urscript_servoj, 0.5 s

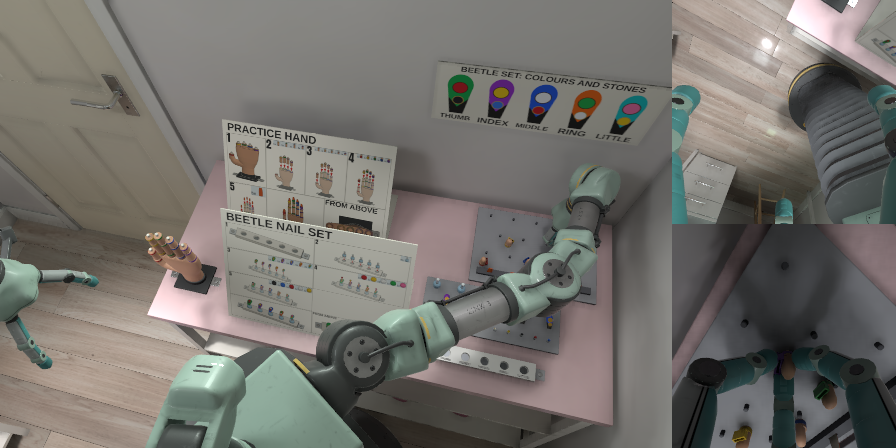R joints 117 118 -113 44 -130 98 -51, -22 -822 31, 0 0 -100, -65 76 0, 12, tips 0 -14 146, 14 8 146, -10 6 146. L joints 121 26 -90 96 -104 125 -62, 441 98 398, 0 0 -100, 0 -100 0, 142, tips 0 82 147, 71 -41 147, -71 -41 147. Torso joints 368. Base. Camera -131 -108 1149, 41 -28 -87, -68 -73 -8
servoj([2.0485, 2.0670, -1.9720, 0.7751, -2.2676, 1.7166, -0.8928]) # right
rq_move(233) # right
set_thumb([0.000, -0.014, 0.146]) # right
set_index([0.014, 0.008, 0.146]) # right
set_middle([-0.010, 0.006, 0.146]) # right
servoj([2.1169, 0.4580, -1.5702, 1.6707, -1.8206, 2.1847, -1.0757]) # left
rq_move(0) # left
set_thumb([0.000, 0.082, 0.147]) # left
set_index([0.071, -0.041, 0.147]) # left
set_middle([-0.071, -0.041, 0.147]) # left
set_torso([0.368])
set_base([0.000, 0.000, 0.0000])

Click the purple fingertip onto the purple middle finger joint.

servoj([1.7907, 2.1446, -1.7079, 1.1675, -2.3117, 1.9038, -0.8036]) # right
rq_move(255) # right
set_thumb([0.000, -0.009, 0.143]) # right
set_index([0.005, 0.003, 0.142]) # right
set_middle([-0.004, 0.002, 0.142]) # right
servoj([2.1138, 0.4595, -1.5699, 1.6738, -1.8215, 2.1822, -1.0730]) # left
set_torso([0.370])
set_base([0.000, 0.000, -0.0001])
